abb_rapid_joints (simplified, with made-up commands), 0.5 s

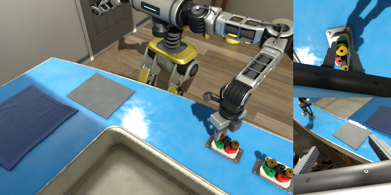R joints 7 58 58 138 -51 92 -3, 250 -246 323, 46 77 -44, 86 -50 2, 110. L joints 66 99 -73 98 -87 82 -106, 313 541 58, 0 0 -100, -96 27 0, 23. Torso joints 394. Base. Camera 784 671 688, -48 -51 -72, -71 70 -3
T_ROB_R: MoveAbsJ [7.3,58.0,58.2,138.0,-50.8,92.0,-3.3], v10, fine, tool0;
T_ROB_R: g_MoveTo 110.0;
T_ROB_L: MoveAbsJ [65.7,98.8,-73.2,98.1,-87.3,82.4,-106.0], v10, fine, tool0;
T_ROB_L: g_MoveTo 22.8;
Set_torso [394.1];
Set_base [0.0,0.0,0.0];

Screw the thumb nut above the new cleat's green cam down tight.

T_ROB_L: MoveAbsJ [64.7,99.3,-72.5,98.4,-87.1,81.9,-129.6], v10, fine, tool0;
T_ROB_L: g_MoveTo 12.6;
